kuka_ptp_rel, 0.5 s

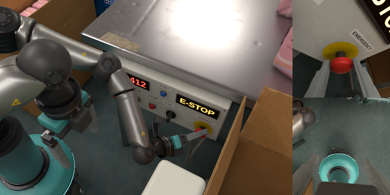R joints 121 13 -96 78 119 -98 66, 400 15 932, 0 0 -100, 0 -100 0, 80. L joints 70 24 -109 60 18 -87 4, 578 338 636, 49 81 -33, 58 -1 82, 39. Torso joints 20. Camera 643 -141 1415, -30 53 -79, 87 48 0

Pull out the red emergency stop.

L: PTP_REL {A1 -0.17, A2 -1.14, A3 0.33, A4 -0.21, A5 0.07, A6 -0.97, A7 -0.03}
L: GRIP(28.8)
